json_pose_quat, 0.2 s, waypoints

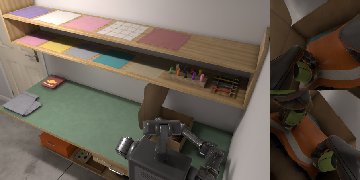R 561 94 51, 1 0 -100, 92 39 1, 0, tips 16 46 121, 21 54 124, 4 59 125, -13 54 122, -28 55 109. L 558 215 53, 3 -1 -100, -93 -37 -2, 1, tips 16 -42 122, 21 -58 124, 4 -58 124, -13 -55 122, -28 -57 109. Base. Camera -678 -256 1384, 71 41 -58, 50 -86 0
{"right": {"position": [0.561, 0.094, 0.051], "rotation": [0.007, 0.551, 0.834, 0.003], "gripper": 0.000, "thumb": [0.016, 0.046, 0.121], "index": [0.021, 0.054, 0.124], "middle": [0.004, 0.059, 0.125], "ring": [-0.013, 0.054, 0.122], "little": [-0.028, 0.055, 0.109]}, "left": {"position": [0.558, 0.215, 0.053], "rotation": [0.003, -0.828, 0.561, -0.016], "gripper": 0.001, "thumb": [0.016, -0.042, 0.122], "index": [0.021, -0.058, 0.124], "middle": [0.004, -0.058, 0.124], "ring": [-0.013, -0.055, 0.122], "little": [-0.028, -0.057, 0.109]}, "base": [0.000, 0.000, 0.000]}

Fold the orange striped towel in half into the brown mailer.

{"right": {"position": [0.562, 0.094, 0.066], "rotation": [0.013, 0.553, 0.833, 0.003], "thumb": [0.017, 0.054, 0.118], "index": [0.020, 0.049, 0.122], "middle": [0.005, 0.054, 0.123], "ring": [-0.013, 0.052, 0.121], "little": [-0.028, 0.056, 0.109]}, "left": {"position": [0.559, 0.214, 0.068], "rotation": [-0.001, -0.828, 0.561, -0.012], "gripper": 0.000, "thumb": [0.017, -0.052, 0.118], "index": [0.021, -0.050, 0.122], "middle": [0.004, -0.057, 0.123], "little": [-0.027, -0.057, 0.109]}, "base": [0.001, 0.000, 0.000]}
